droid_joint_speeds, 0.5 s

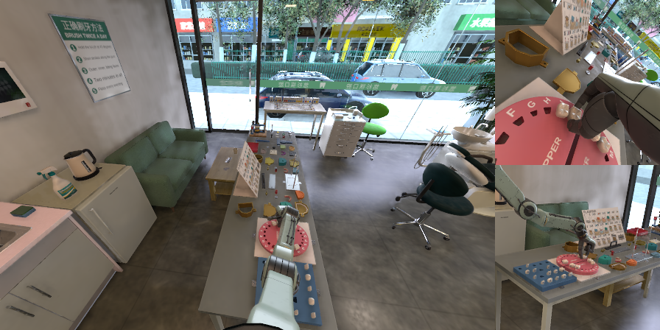R joints 15 37 43 14 -45 -23, 784 -134 28, 0 0 -100, 100 2 0, 15, tips 20 31 148, 20 78 150, 8 54 76, -14 52 67. Torso joints 819. Base. Head 5 36. Camera 116 8 939, 81 7 -59, 8 -100 0

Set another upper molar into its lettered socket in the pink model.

[0.00, -0.01, 0.04, 0.00, -0.03, 0.01, 0.85, -0.005, -0.047, 0.012, -0.006, 0.043, 0.012, 0.000, 0.000, 0.000, 0.000, 0.000, 0.000, 0.000, 0.000, 0.000, 0.000, 0.00, 0.00]
